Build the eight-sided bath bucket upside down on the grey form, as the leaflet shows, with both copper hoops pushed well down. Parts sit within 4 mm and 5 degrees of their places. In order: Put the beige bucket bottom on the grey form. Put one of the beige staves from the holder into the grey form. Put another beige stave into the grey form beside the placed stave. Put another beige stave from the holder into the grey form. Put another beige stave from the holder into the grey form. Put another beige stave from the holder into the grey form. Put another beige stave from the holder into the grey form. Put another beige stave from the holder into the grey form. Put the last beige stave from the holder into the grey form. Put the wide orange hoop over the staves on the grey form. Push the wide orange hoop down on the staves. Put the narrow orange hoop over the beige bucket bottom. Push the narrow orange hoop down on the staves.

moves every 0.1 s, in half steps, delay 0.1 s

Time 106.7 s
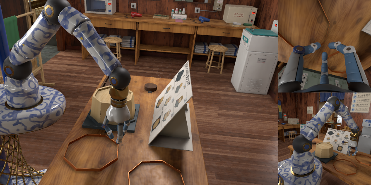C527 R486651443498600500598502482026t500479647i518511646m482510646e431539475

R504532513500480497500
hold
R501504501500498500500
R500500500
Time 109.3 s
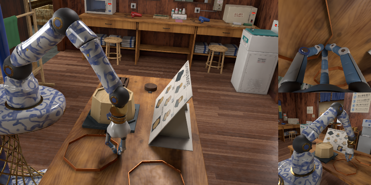C527 R486669446500600500600500501001t500490647i508504646m495504646e437546472

Ri465479463
Ri466479464
Rm533478463
R500500500
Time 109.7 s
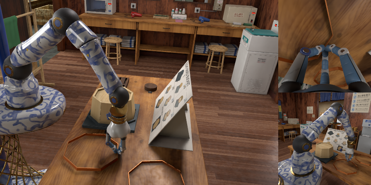C527 R486670446500600500600500502000t500492646i506504645m496505645e437546472

R500494500500500500500
R500482500
R500458503
R502436509
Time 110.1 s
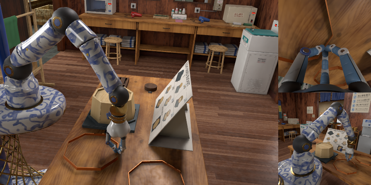C527 R486668446500600500600500502000t500492646i506504645m496505645e436546472

R505414523
R508402536500502500500
R509400546500504500500
R512402554501504501500
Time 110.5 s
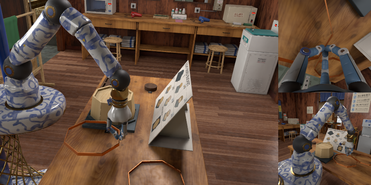C527 R488652450501600500600499501000t500493646i506504645m496505645e429537477

R514420566500504503500
R518440579500504503500
R521466594501504501500
R525484604501506501500
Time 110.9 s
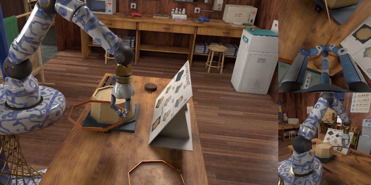C527 R491634464501600499600499498000t500493646i506504645m496505645e422530485

R525492610501508501500
R526496612500508500500
R526496612500506500500
R525496610501506501500
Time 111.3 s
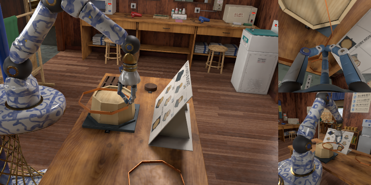C527 R496632487501600500600499493000t500493646i506504645m496505645e424531494

R522498599501506501500
R519502586500504500500
R512504557
R506506530
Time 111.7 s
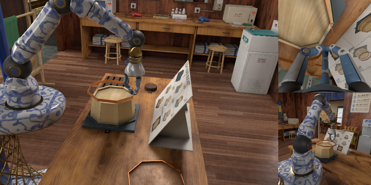C527 R501632508500600499599500489000t500493646i506504645m496505645e427534502

R502502509503502500500
R501500501
hold
hold
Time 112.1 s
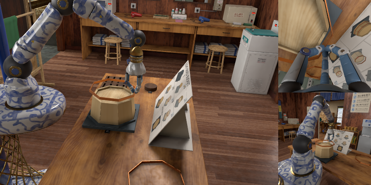C527 R502633512501600500599499488000t500493646i506504645m496505645e428535504

hold
hold
hold
R499500499499500499500
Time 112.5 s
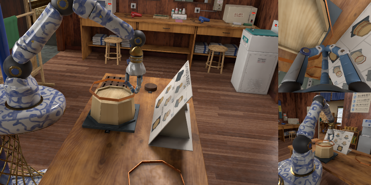C527 R502633512501600500599499488000t500493646i506504645m496505645e428535504

R497504500499502496500
R496506501499502490500
R494508500498504486500
R493510501498504483500
